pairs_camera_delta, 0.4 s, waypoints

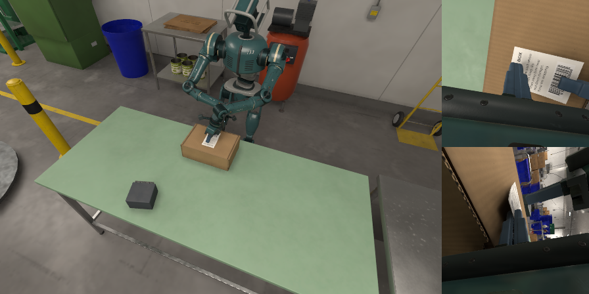R -39 -82 1318, -35 81 -47, -6 -52 -85, 0. L -73 -37 1249, -33 70 63, 35 -53 77, 0. Base. Camera 1857, 2 -68 -74

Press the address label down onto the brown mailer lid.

R: position x=+0 y=+0 z=+0 grip=-1 | L: position x=-4 y=+7 z=+6 rotation rx=+0.3 ry=+0.5 rz=-0.4 | base forward=+0 left=+0 turn_left=+0.0
